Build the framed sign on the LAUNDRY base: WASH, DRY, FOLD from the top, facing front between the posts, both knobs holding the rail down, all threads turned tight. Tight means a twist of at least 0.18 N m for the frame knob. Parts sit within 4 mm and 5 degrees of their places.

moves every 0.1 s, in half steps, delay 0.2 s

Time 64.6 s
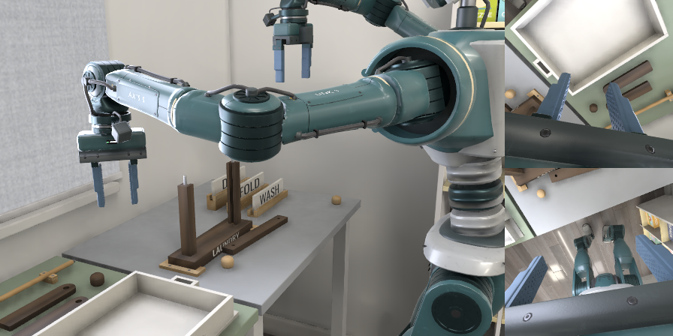C515 R520525555500600499554501584110e576483601 L439570456500600500404500471046e504528415

B526475578
B525476574
B523478568
B520481560
B517484552
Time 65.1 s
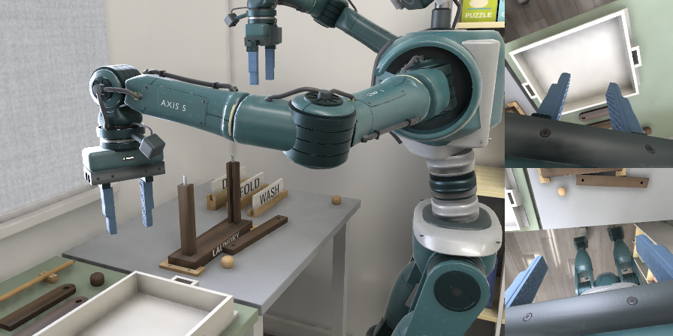C515 R502525546500600499529501596110e543483606 L453570429500600500416500445046e526528407

B514487542
B510490531
B506494519
hold
hold
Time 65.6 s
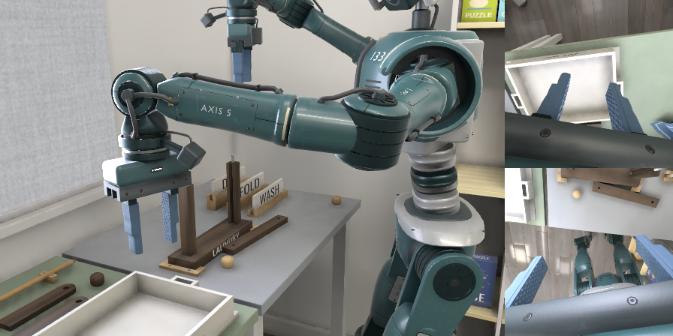C515 R493525539500600499513501599110e527483605 L463570415500600500426500433046e537528405

hold
hold
hold
R498502501
R494504506497506499500
R484512517491514496500
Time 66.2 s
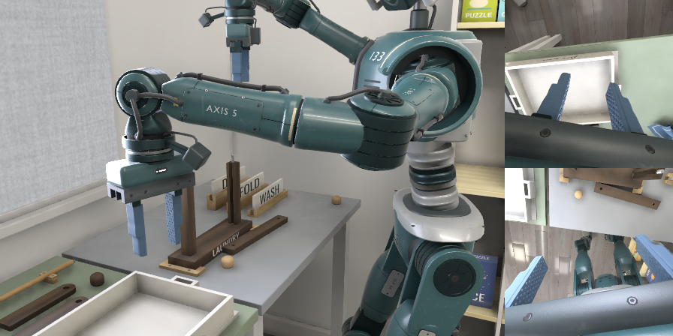C515 R493525539500600499512501599110e527483605 L464570414500600500426500432046e537528405

R473522528485522495500
R462532542480530494500e497542553
R456542555476540491500e500554566
R450554568473548491500e507566576
R448568584474556488500e515574582
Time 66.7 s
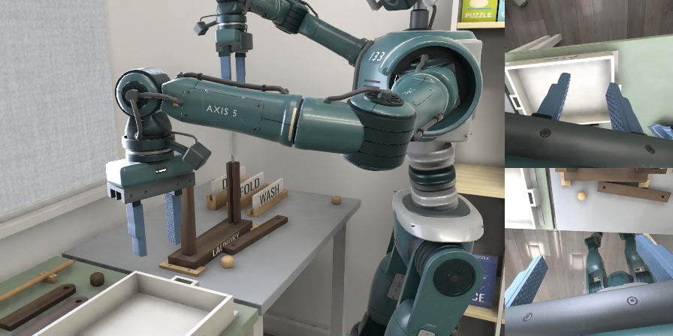C515 R486531546503599487531511594110e526492616 L464570414500600500426500432046e537528405

R450580599473564486500e528578588
R457594613473568483500e540582588
R468604628477572481500e553586587
R480612636481574481500e566578581
R496616643484576482500e578572577
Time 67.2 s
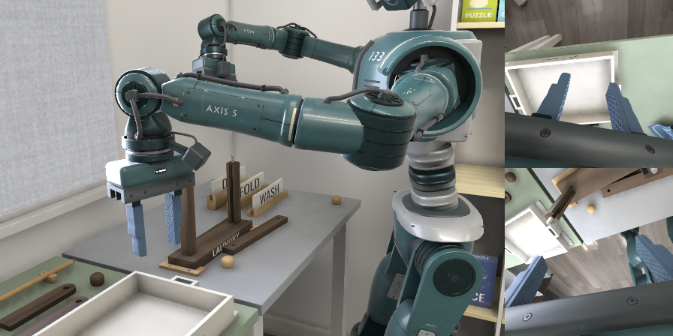C515 R473551571501592462578523558110e535513639 L464570414500600500426500432046e537528405

R512618645488574481500e586560567
R528612645493570481500e586548555
R541604639497564483500e590540548
R548588628501558486500
R553576613501552486500
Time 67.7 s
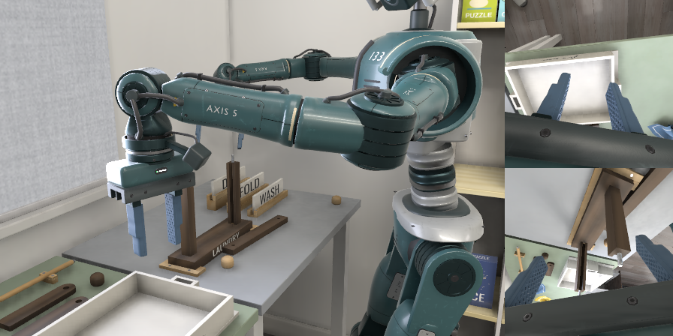C515 R475581609488588454599510494110e557528655 L464570414500600500426500432046e537529405

R549560595503542489500
R543546574502532492500
R531530551503522493500
R519516528502512496500
R506506510
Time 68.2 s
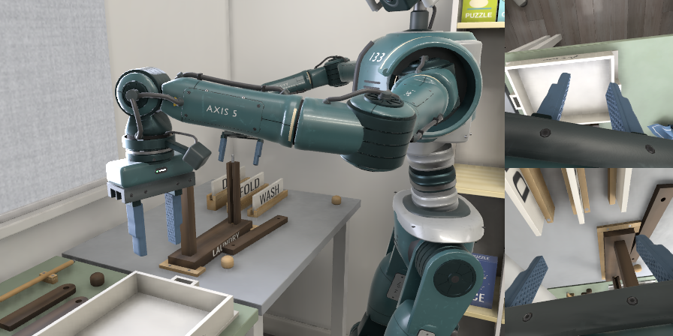C515 R487598635480590461590501456110e572530661 L464570414500600500426500432046e537529405

hold
hold
hold
R500502500500500500460
R498506501500500500460
R498514501500500500460
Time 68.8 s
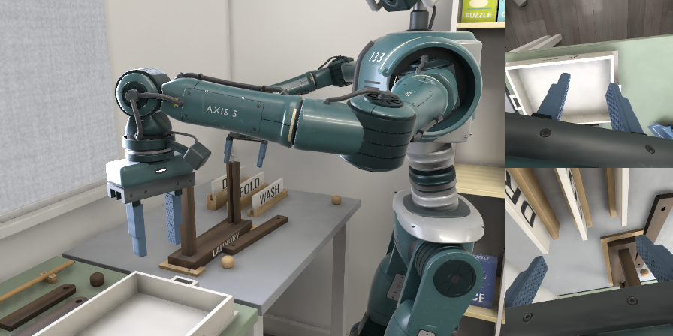C515 R489600637480591463588500453110e573530661 L464570414500600500426500432046e537529405

R498518501500500500460
R497522502500500500460
R496524500500500500461
R496524500
R497524502
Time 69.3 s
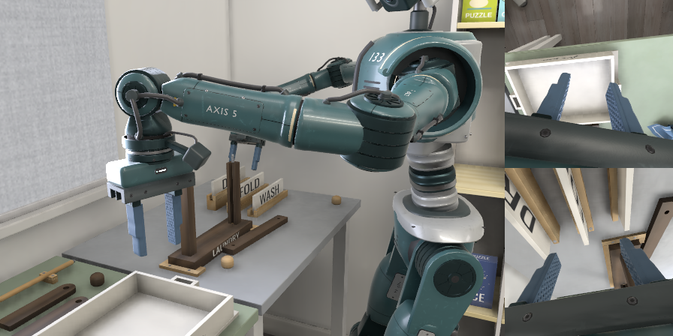C515 R488604638480591463588500453065e571532660 L464570414500600500426500432046e537529405

R497524502
R497522502
R497524502
R497526502
R497534502
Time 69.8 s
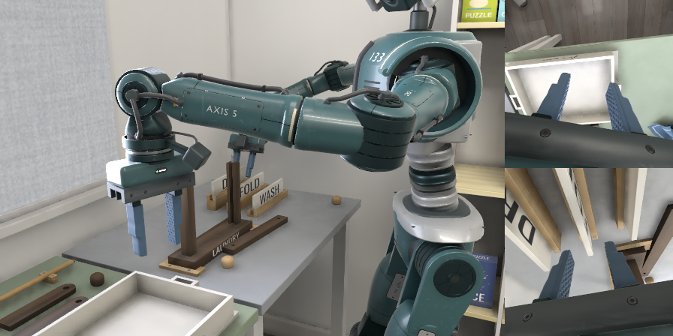C515 R487610638480591463588500453040e569534659 L464570414500600500426500432046e537529405

R498542501
R500546500
R500544500
R500534500
R500522500
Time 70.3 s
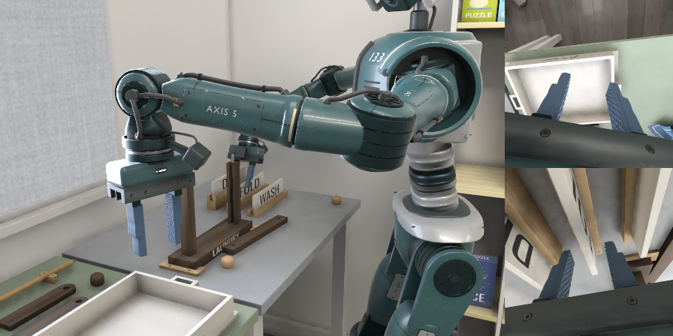C515 R487621638480591463588500453040e565538658 L464570414500600500426500432046e537529405

R500510500
hold
R500500500
R500500500500500500460
hold
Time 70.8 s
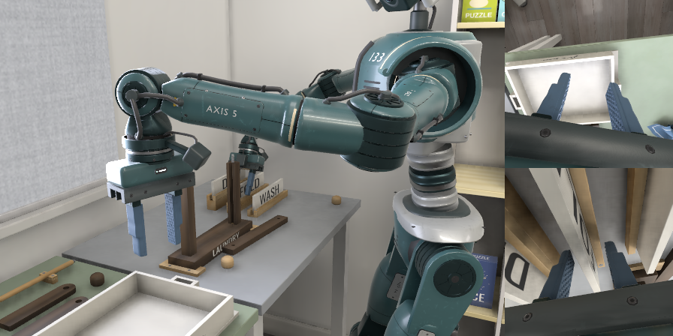C515 R487625638480591463588500453040e565540657 L464570414500600500426500432046e537529405

hold
hold
hold
hold
hold
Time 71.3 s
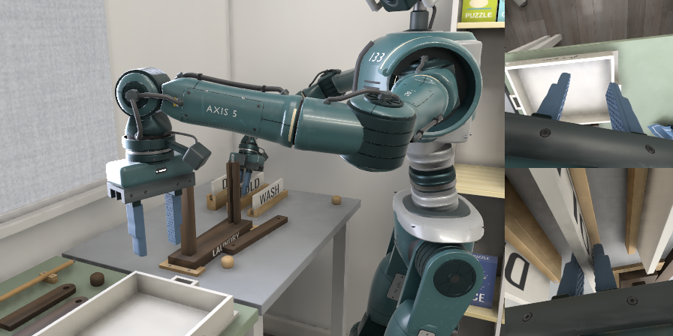C515 R487625638480591463588500453009e565540657 L464570414500600500426500432046e537529405

hold
R500494500
R502484499
R502472496
R504464491
R512452481499500498500
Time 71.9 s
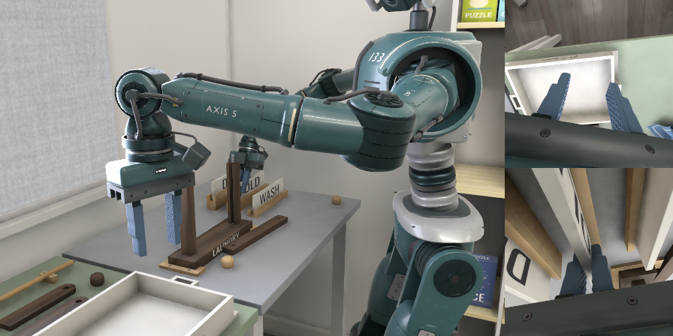C515 R487622638479591463588501452008e566538658 L464570414500600500426500432046e537529405

R518438468
R529430452
R537426435
R545422423
R549422416
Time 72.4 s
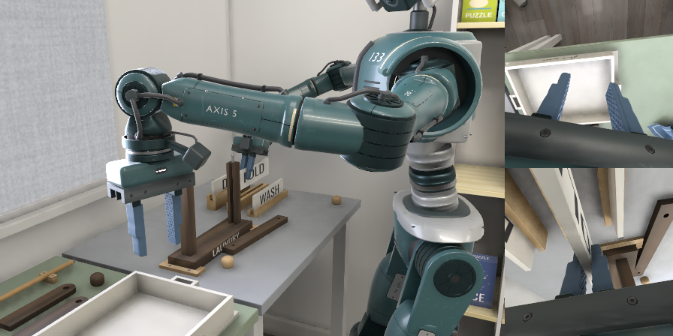C515 R493606628480591463588500452008e574532661 L464570414500600500426500432046e537529405

R549424416
R546428418
R542432420
R538434420
R524442417
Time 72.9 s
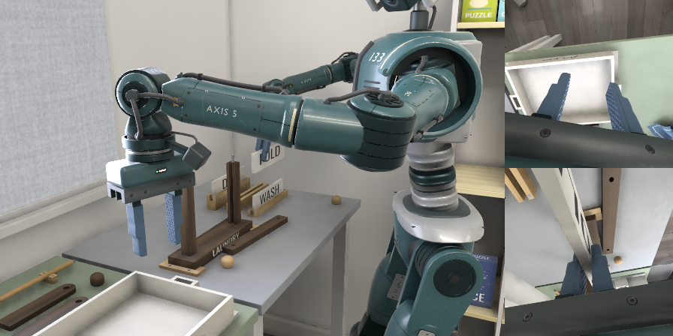C515 R505586606480591463588500452008e582527663 L464570414500600500426500432046e537529405

R504450411e446492493
R476466407e415498484
R453480409e392500470
R437492409e387504461
R430496412e390506450
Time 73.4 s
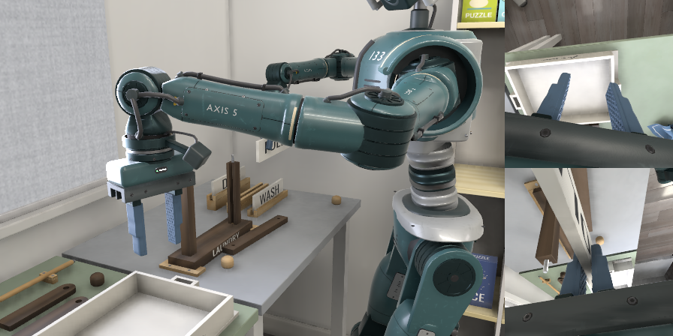C515 R504575583481591463588499453008e565526659 L464570414500600500426500432046e537528405

R427500411e393504441
R425500412
R422500412
R423500413499500503500
R433500426
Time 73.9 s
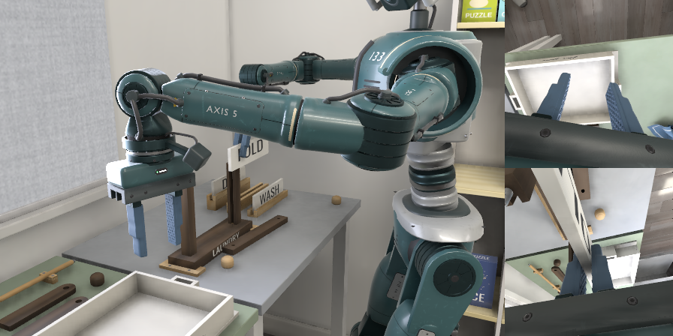C515 R485574559481591463588499453008e537527642 L464570414500600499426500432046e537528405

R447500441
R464500461
R479500478
R489500490
hold
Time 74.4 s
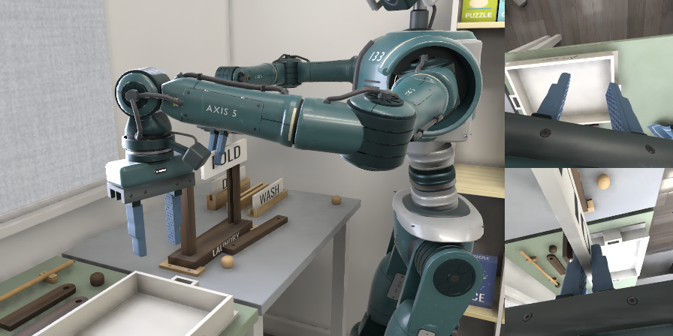C515 R473575545480591463588500453008e526527628 L464570414500600500426500432046e537528405

hold
hold
R494500506
R486500508
R475500513
R467502515
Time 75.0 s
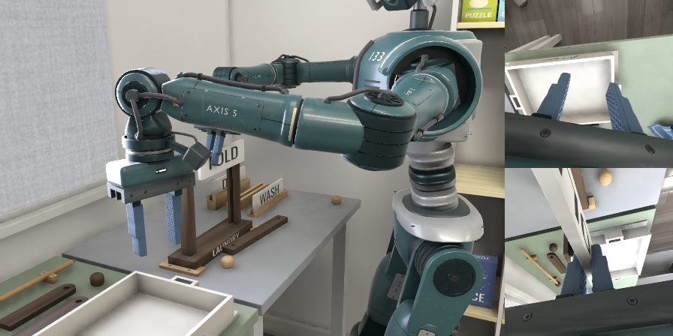C515 R471575545480591462588500453008e525528628 L464570414500600500426500432046e537528405

R467504518
R472506515
R484506508
R492504502
hold
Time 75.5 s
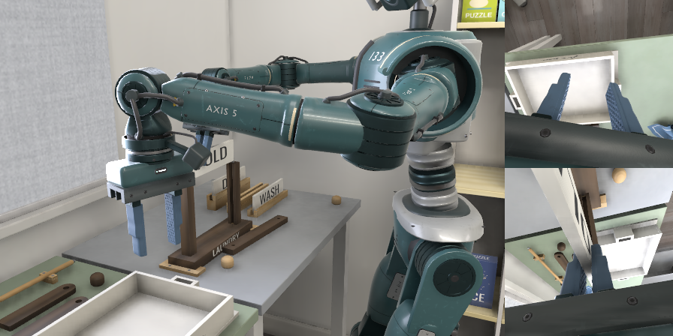C515 R464576549480591462588499453008e524529626 L464570414500600500426500432046e537528405

R500502500
hold
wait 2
R502502499
R502504499
R502506499
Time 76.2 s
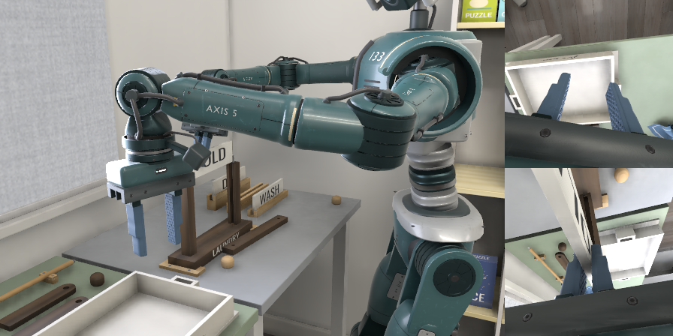C515 R463576549480590462588500453008e524529626 L464570414500600500426500432046e537528405

R502508499
R502510499
R502510499
R500508500
R500508500
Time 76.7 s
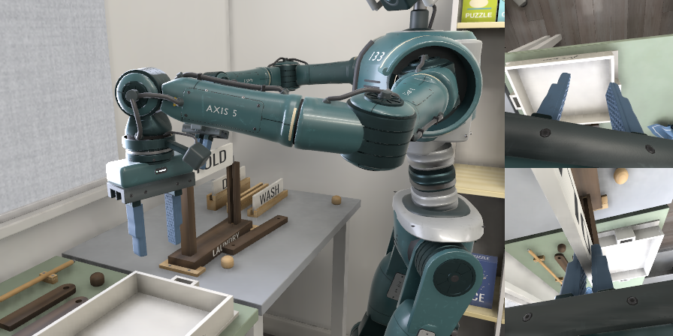C515 R464578549480590462588500453008e525530626 L464570414500600500426500432046e537528405

hold
hold
hold
R500514500
R500530500
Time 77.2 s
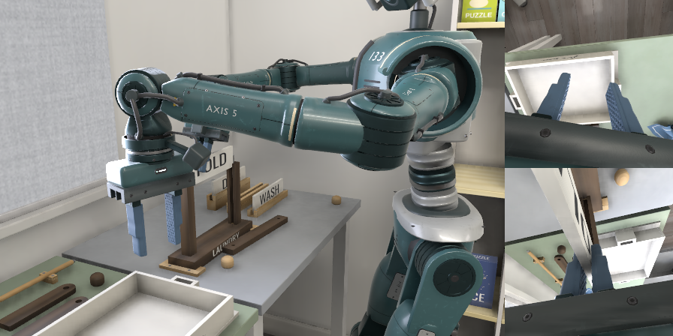C515 R464580549480591462588500453008e525530626 L464570414500600500426500432046e537528405

R502554499
R502570499
R500584500e502536492
R500590500e504538491
R502592499e504542488
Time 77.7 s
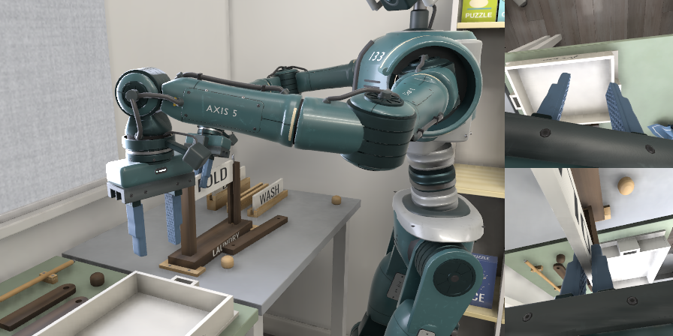C515 R464595549480591462588500453008e525537625 L464570414500600500426500432046e537528405

R502592499e501540483
R502586499
R502580499
R502560499
R503538498
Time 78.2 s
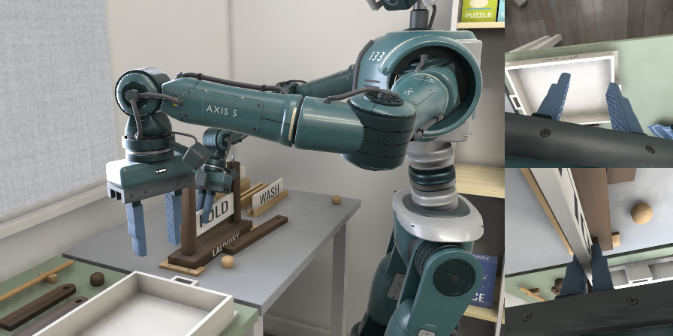C515 R464618548480590463588500452008e526548621 L464570414500600500426500432046e537528405

R502518499
R502510499
hold
hold
R500500500
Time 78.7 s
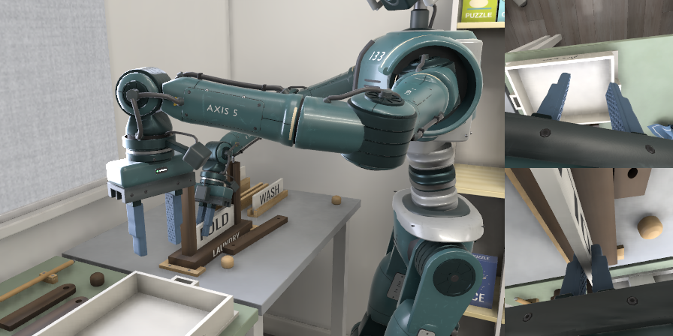C515 R464623548480591463588500452008e526550619 L464570414500600500426500432046e537528405

hold
hold
hold
R500500500500500500520
hold
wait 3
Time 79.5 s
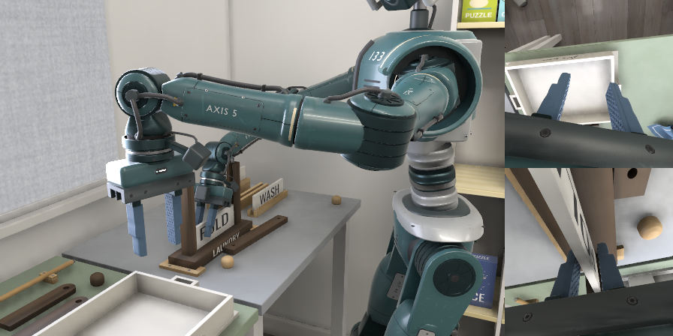C515 R464623548480591463588500452028e526550619 L464570414500600500426500432046e537528405

R500498500
R502492499
R502478499
R501460502
R501442509
R501432521
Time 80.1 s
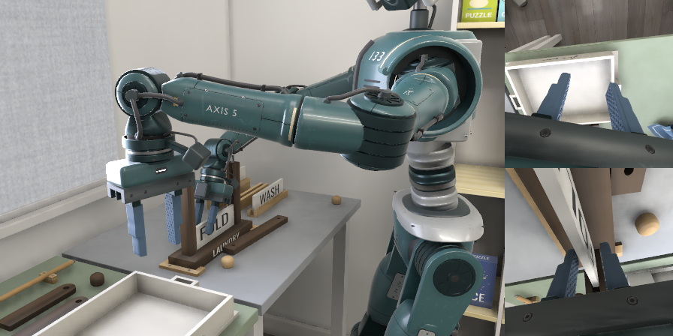C515 R464618548480590463588500452028e526548621 L464570414500600500426500432046e537528405

R502424538
R502420557499500498512
R503422571
R504428580
R506440586
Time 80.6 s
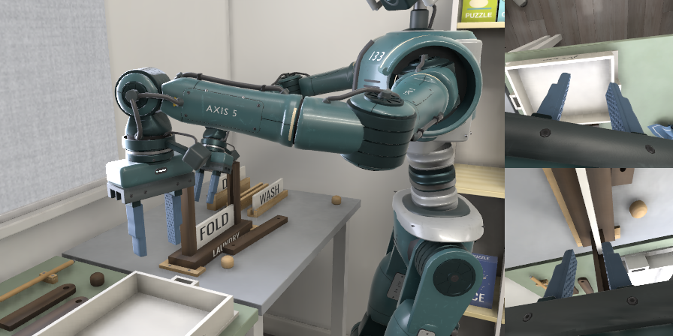C515 R464598560480590462588499452040e530538632 L464570414500600500426500432046e537528405

R504452591
R506472597
R505488605
R508510608
R507526611
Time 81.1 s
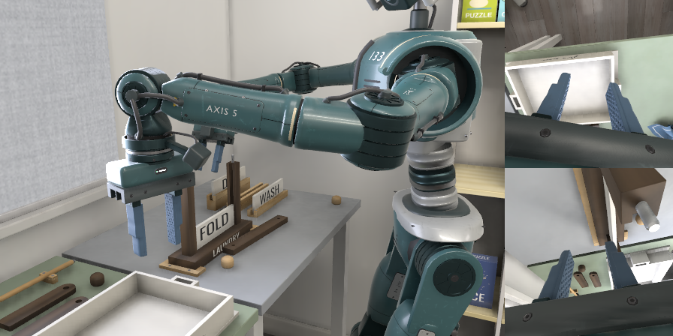C515 R466588585480590462588499453040e541533645 L464570414500600500426500432046e537528405

R509536610502500499500
R506536609e534502521
R506538613
R507540618
R508540617
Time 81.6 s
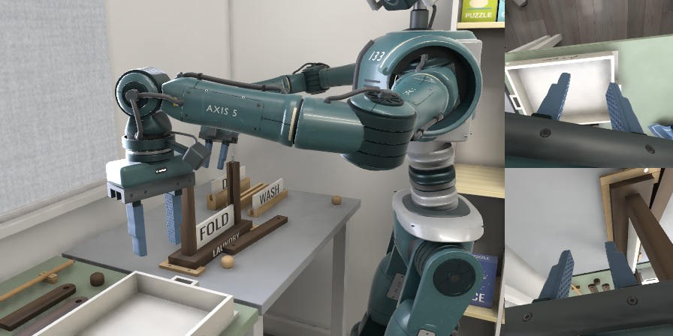C515 R468596614480590462588499453040e551535652 L464570414500600500426500432046e537528405

R507536606
R505530593503500501500
R506526578
R504518556
R502512534
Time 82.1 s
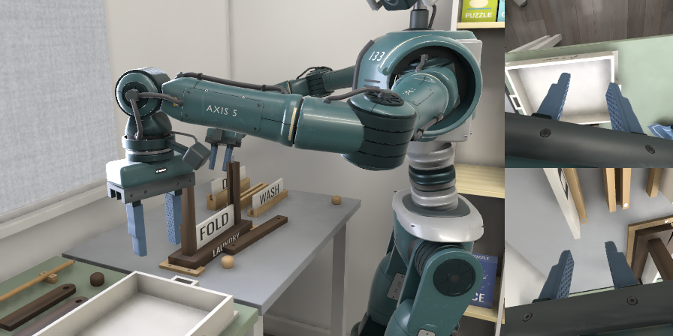C515 R469605641480591462588500453040e553538652 L464570414500600500426500432046e537528405

R499506514
hold
hold
R502510503
R501520506
R503536505
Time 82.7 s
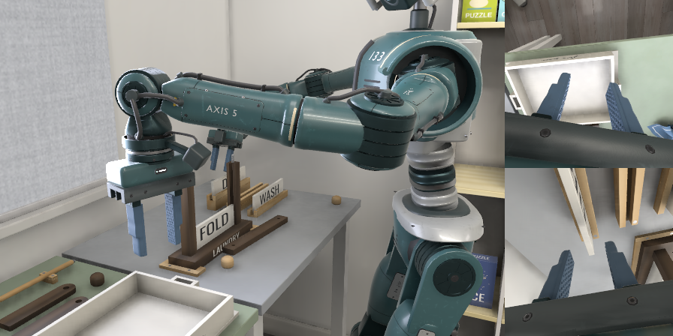C515 R470607645480591463588500453040e553540651 L464570414500600500426500432046e537528405

R503546505
R502550503
R501546502
R500534500
R500522500
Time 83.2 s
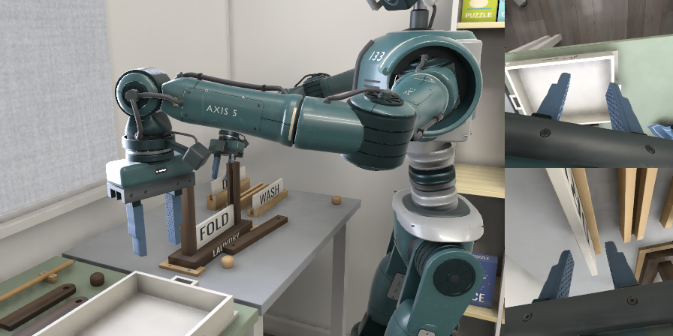C515 R470617647480591463588500453040e550545649 L464570414500600500426500432046e537528405

R500510500
R500504500
hold
R500500500500500500460
hold
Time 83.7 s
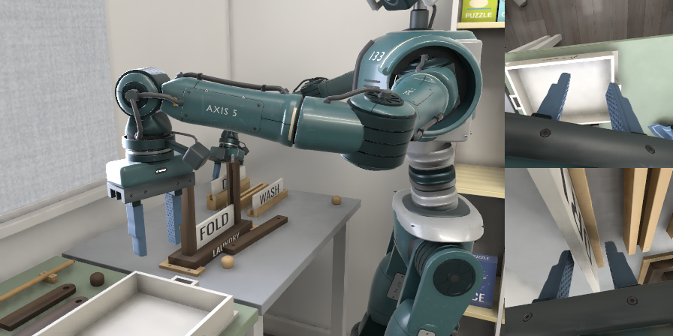C515 R470621647480591463588500452040e550546648 L464570414500600500426500432046e537528405

hold
hold
hold
hold
hold
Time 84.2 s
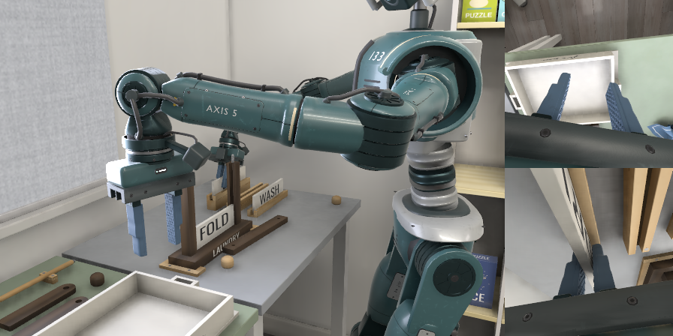C515 R470621647480591463588500452009e550546648 L464570414500600500426500432046e537528405

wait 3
R500494500
R502486499
R501472494
R501462490
R505450478
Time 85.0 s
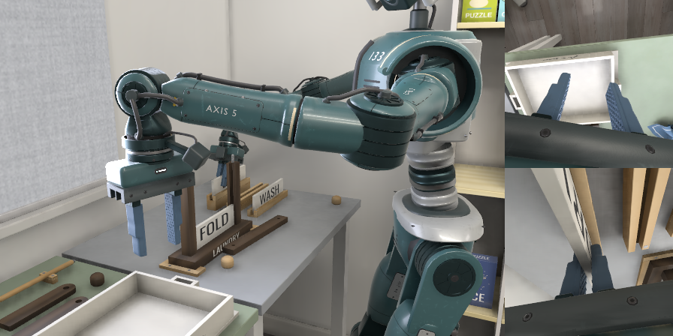C515 R470619646479591463588500452008e551545649 L464570414500600500426500432046e537528405

R506438464
R507430442
R507424423e524460520
R510422409
R510420402
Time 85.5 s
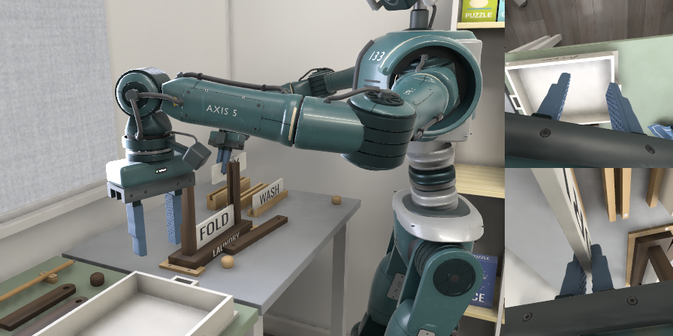C515 R472602635480591463588500452008e557537654 L464570414500600500426500432046e537528405

R512424401
R511426404
R509430408
R509428408497500499500
R509426403
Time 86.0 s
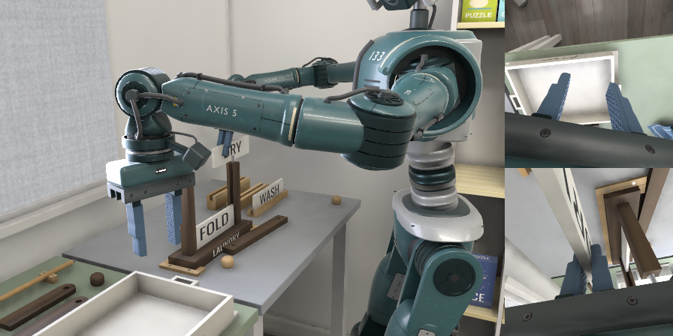C515 R475582609480591463588500453008e557530655 L464570414500600500426500432046e537528405

R511422399e467468485
R512422397e459464478
R510426398500500500500e452470471
R504446404
R498468409
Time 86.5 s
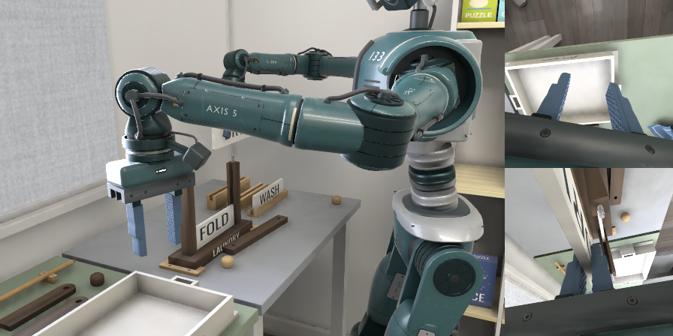C515 R478562583480591463588500452008e547523650 L464570414500600500426500432046e537528405

R492496411
R486518412
R479544412
R475562414
R476562426
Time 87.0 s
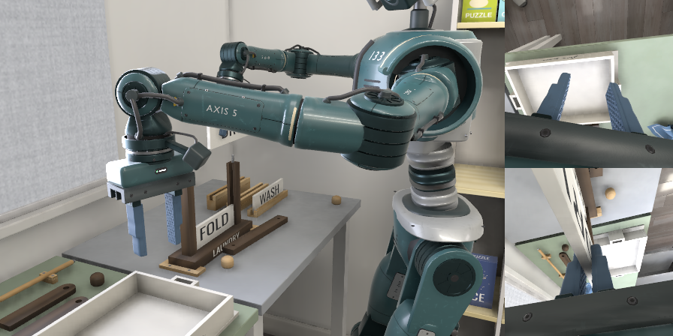C515 R475563559481591463588499452008e533523638 L464570414500600500426500432046e537528405

R481552442
R486534462e478506469
R492522479e490504483
R496508490e496502493
hold
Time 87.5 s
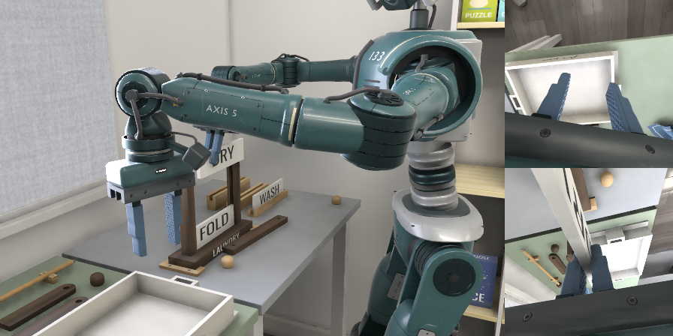C515 R471575545480591463588500452008e525527627 L464570414500600500426500432046e537528405

hold
hold
hold
hold
R495498503
R488498507
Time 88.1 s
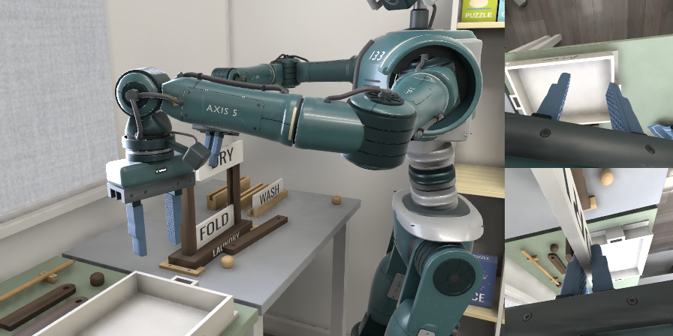C515 R471575545480591463588500452008e525527627 L464570414500600500426500432046e537528405

R478498511
R472500515
R472504515
R477506512
R487506506
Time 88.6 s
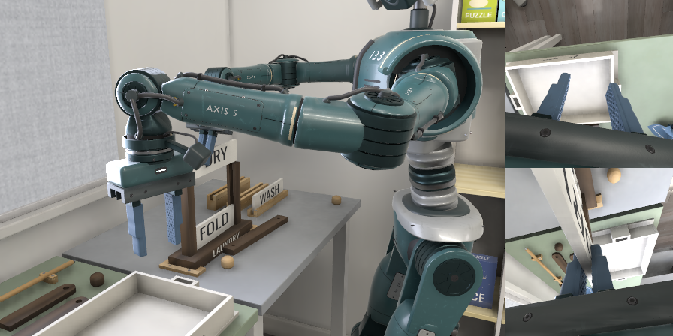C515 R465575548480591463588499452008e524528626 L464570414500600500426500432046e537528405

R497504502
R500504500
hold
hold
hold
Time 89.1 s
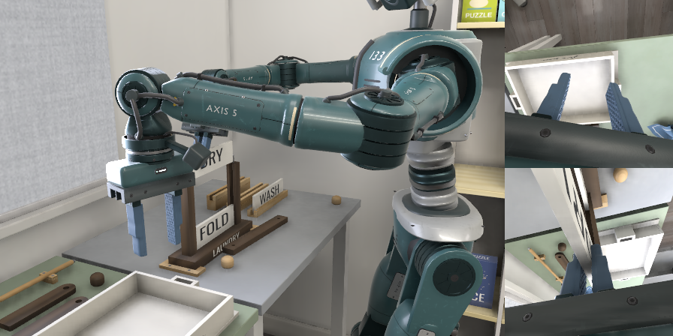C515 R464576549480591463588499452008e524528626 L464570414500600500426500432046e537528405

hold
R502502499
R502506499
R503508501
R503510501
R500510500
R500510500
R500508500
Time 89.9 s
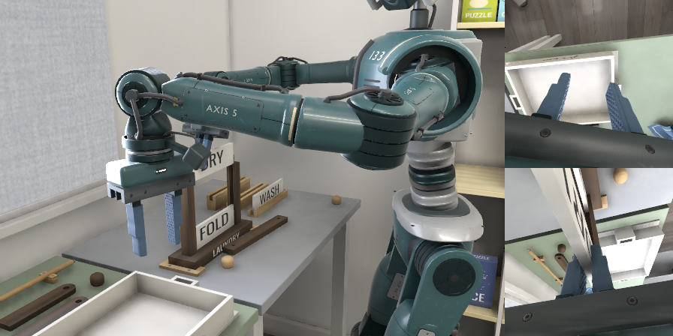C515 R464578549480591463588499452008e524529626 L464570414500600500426500432046e537528405

R500506500
hold
hold
hold
R500510500
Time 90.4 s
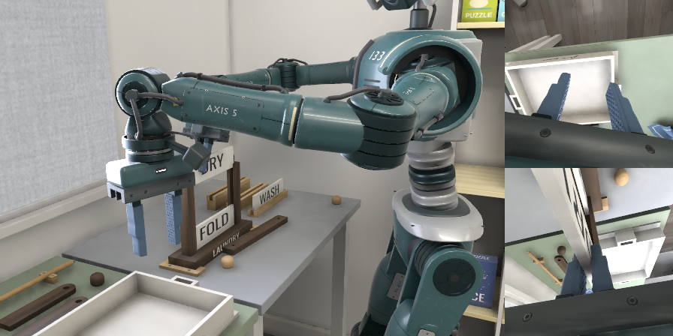C515 R464580548480591463588499452008e524530626 L464570414500600500426500432046e537528405

R500526500
R502548499
R501566497
R499574498498498501500
R500574500
R500570500500500500500
